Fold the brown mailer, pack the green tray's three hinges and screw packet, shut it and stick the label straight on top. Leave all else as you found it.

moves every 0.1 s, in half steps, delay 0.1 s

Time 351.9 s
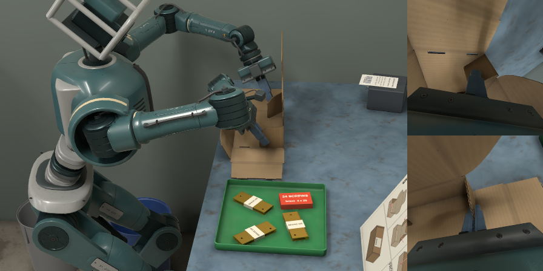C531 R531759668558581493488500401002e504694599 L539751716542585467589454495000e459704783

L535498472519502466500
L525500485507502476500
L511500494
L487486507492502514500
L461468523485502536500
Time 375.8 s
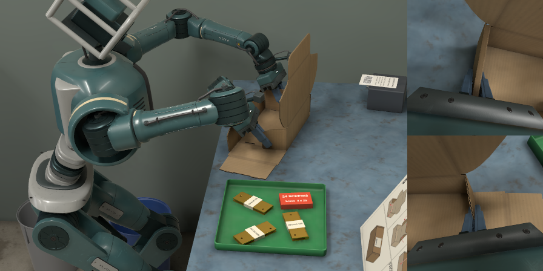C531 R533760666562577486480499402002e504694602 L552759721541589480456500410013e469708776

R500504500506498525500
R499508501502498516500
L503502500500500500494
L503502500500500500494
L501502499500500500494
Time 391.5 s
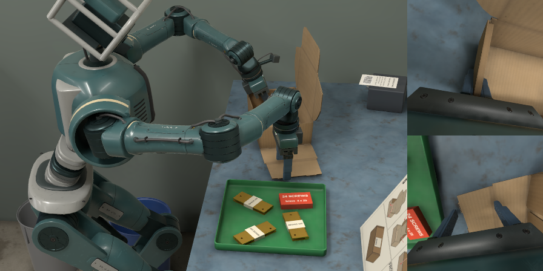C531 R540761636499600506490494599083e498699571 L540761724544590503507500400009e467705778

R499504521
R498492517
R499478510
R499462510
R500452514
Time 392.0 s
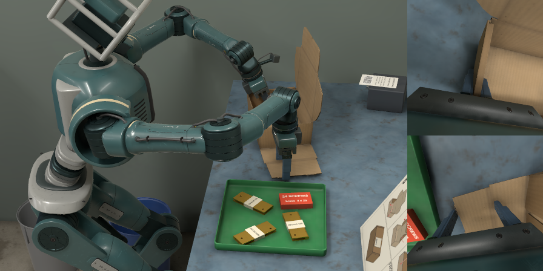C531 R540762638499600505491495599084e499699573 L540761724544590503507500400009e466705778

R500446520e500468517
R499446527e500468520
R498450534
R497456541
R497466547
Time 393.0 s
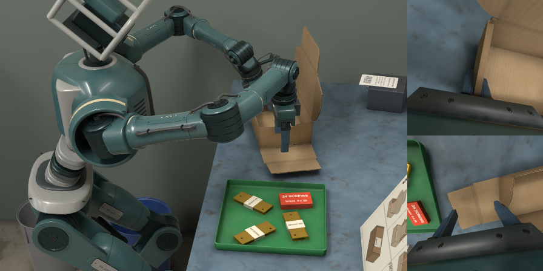C531 R540746644499600506491494599083e499691577 L540761724544590503507500400009e466705778

R502556466535500503500
R501526490527500504500
R500506500514500503500
R501502501
hold
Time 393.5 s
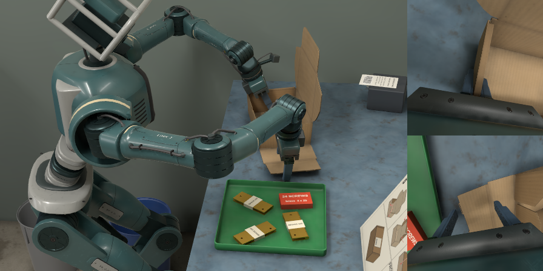C531 R540758636496595530491470595083e493703562 L540761724544590503507500400009e466705778

hold
hold
R495498514511500500500
R487494531524502501500
R484482546535502503500
R486470558541500503500
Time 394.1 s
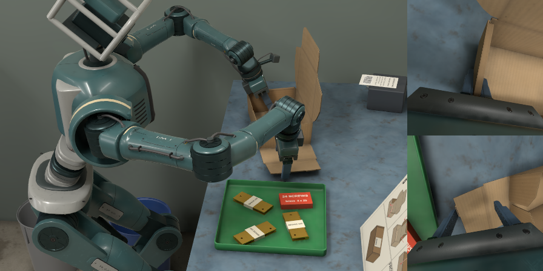C531 R539757639496592538492462592084e493704560 L540761724544590503507500400009e466705778

R487470565534498499500
R491474558520498494504
R490470545500494486500
R488462536482486475507
R481464532472466460500e513444532
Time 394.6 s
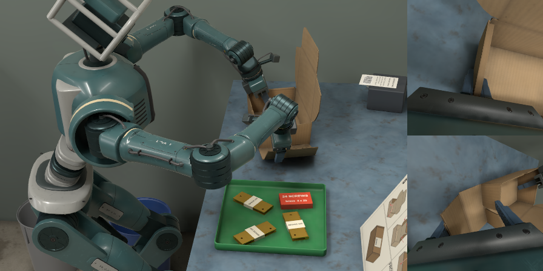C531 R536749653498582557488443582088e493706560 L540761724544590503506500400009e466705778

R474472533466446446500e512442537
R470482532462432441500e512448542
R471490530456424442500
R477498527454420447500
R484502526452420454489
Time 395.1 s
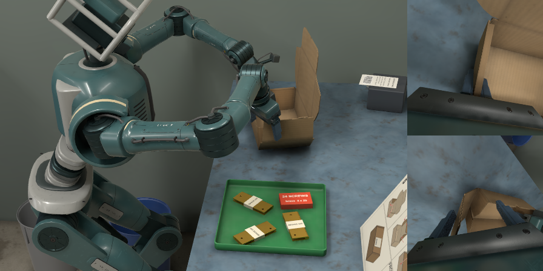C531 R529742661519593533431489571092e496692570 L540761724544590503506500400009e466705778

R493506521448420461500
R502506518448424467474
R512508520457438473500e505474555
R519508524470456477481
R518508525486476489500
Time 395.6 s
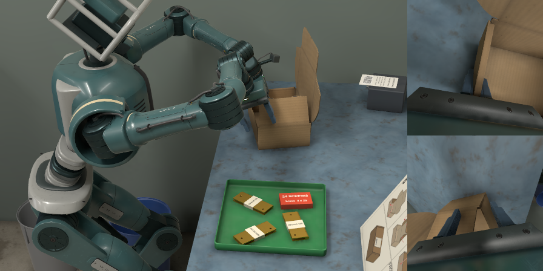C531 R527744667538592511408538504065e499684586 L540761724544590503506500400009e466705778

R510510521496492504500
R505508515
hold
hold
hold
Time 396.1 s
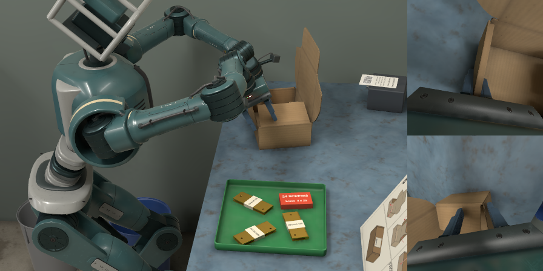C531 R530745670541591508409541492054e500684591 L540762724544590503507500400009e466705778

R503510514505498513494
R503516523508496521500
R502518516508490521500
R500514503505480515511
R498516490490454510500
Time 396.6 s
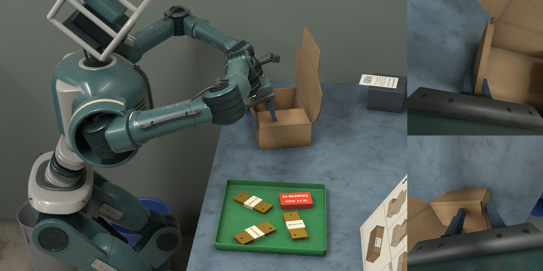C531 R530746673533594511406534490048e501687592 L540762724543590504507500400009e467705778

R500514480479428505509
R507512476484412502500
R511510477497402500483
R518508484507398498500
R524508492513396495476
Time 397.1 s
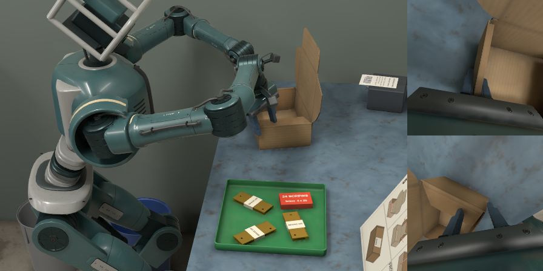C531 R531747669519596520434527430051e501692585 L540762724543590503507500400009e466705778

R527504498513398495500
R523506502507406496495
R520522505490442482500
R519540507474482464510e505478530
R523550505466504451500
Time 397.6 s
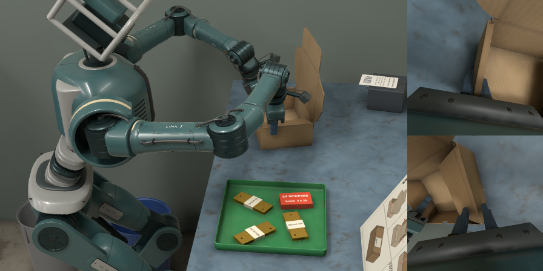C531 R535748669503594533509533406030e503702582 L540762724543590504509500400009e467705778

R530550504466510448500
R530540501471512455500
R525524497477512467500
R517514494487508482500
R511508494496504493469
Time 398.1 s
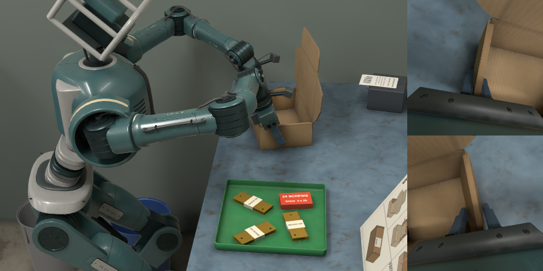C531 R541758671542591506510502401038e504695594 L540761724544590504508500400009e467705778

R506506494
hold
hold
hold
hold
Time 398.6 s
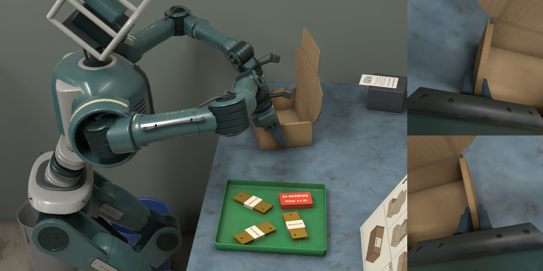C531 R543759669545589505509501400011e504695594 L540762724543590504508500400009e467705778

hold
R500508506499502501503
R500512503
R500522503
R499530501
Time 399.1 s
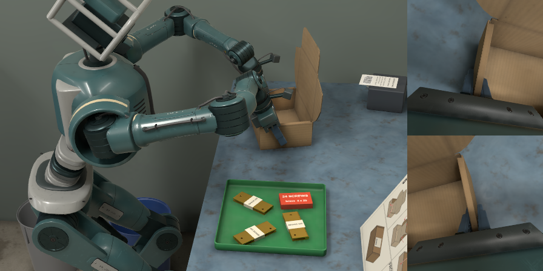C531 R543760669545589504509500400012e504695594 L540762724544590504508500400009e467705778

R499538501
R499544501
R499544501
R499542501497500500493
R500540500499500499493
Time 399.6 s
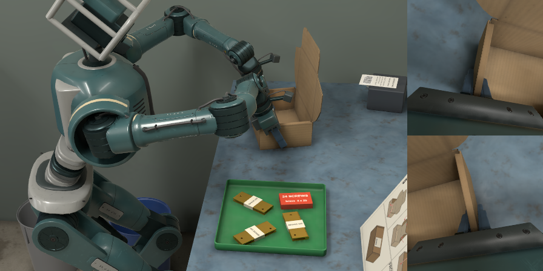C531 R543761669544590505509501400013e504697594 L540762724543590504508500400009e467705778

R500540500497500497494
R499540501497500497494
R499540501497500497495
R499540501497500497495
R499536501
R499520501
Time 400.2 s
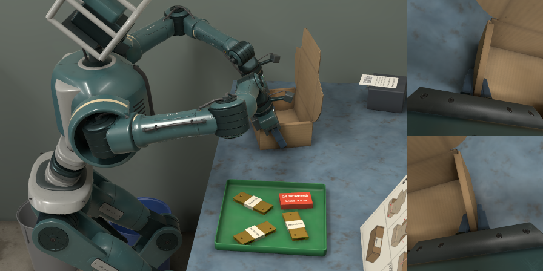C531 R543761669543590504508501400011e504697594 L540762724543590504508500400009e467705778

R499504501
R499500501
R502500504498500496504
R502502504
hold
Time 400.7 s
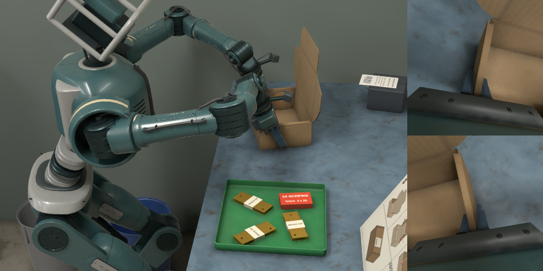C531 R543761669544590504509500400009e504696594 L540761724544590504508500400009e466705778

hold
hold
R503500503496502496521
R506496503490506493500
R510498498486510489500
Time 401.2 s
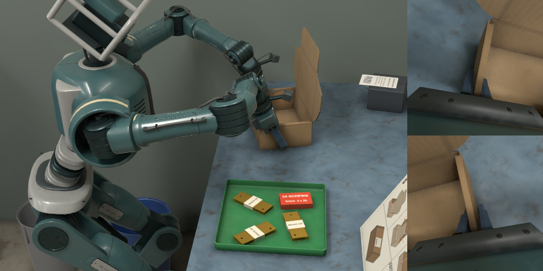C531 R543760669545589502508498400022e504696595 L540761724544590504508500400009e466705778

R511500497483510486500
R508512497487508490500
R503526500
R501538501
R501544501
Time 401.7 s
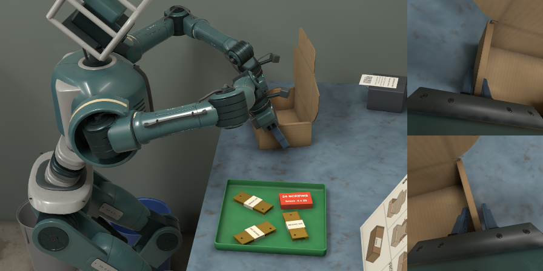C531 R545760668551585491501489401030e504694601 L540762724544590504508500400009e467705778

R501546501
R501544501500498500500
R502542504510492504500
R500538506520488508470
R503536500514492505500
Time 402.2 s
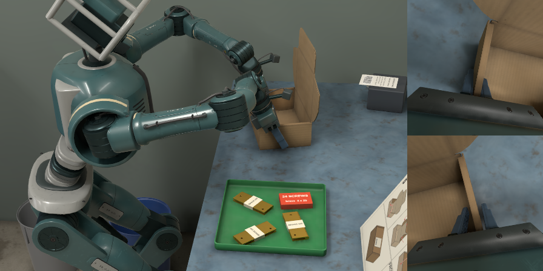C531 R544761670546589498506495400029e504696599 L540762724543590504508500400009e467705778

hold
R508534497503496494500
hold
hold
R509532503498500493497
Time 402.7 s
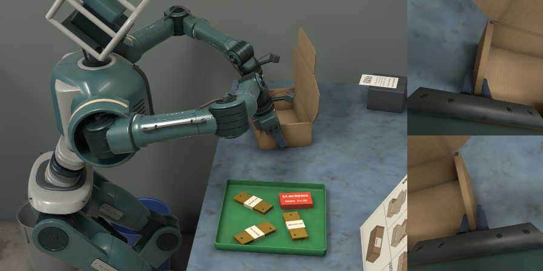C531 R543762669542591504509500400009e504697594 L540762724543590504508500400009e467705778

R509518503
R509504503
R509502503
R506502503500502494500
R504502501
hold
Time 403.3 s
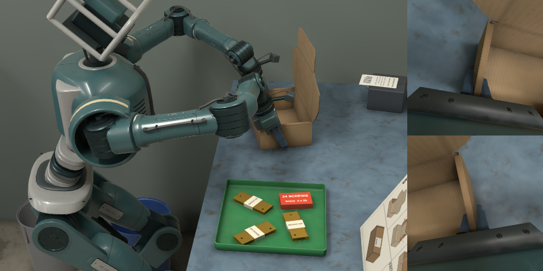C531 R544761669543590504509500400009e504697594 L540761724544590504508500400009e466705778

hold
hold
R504502484 L502506480
R503500462 L502502458
R503500433 L501502429
R500500417 L500502411499504499500
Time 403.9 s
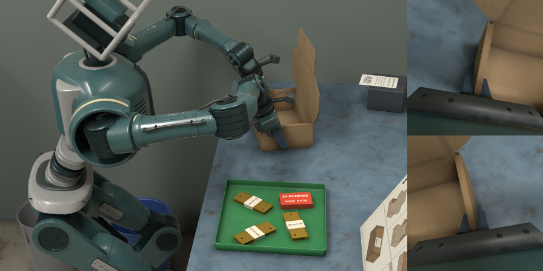C531 R544761665544590504509500400009e503696591 L541761721545589504508500400009e469705776

R500500411500504500500 L499502408
R498500418 L500502414
R500500439 L499502435499504499500
R501500462500502500523 L498502456499504499523
R501500482 L498502476
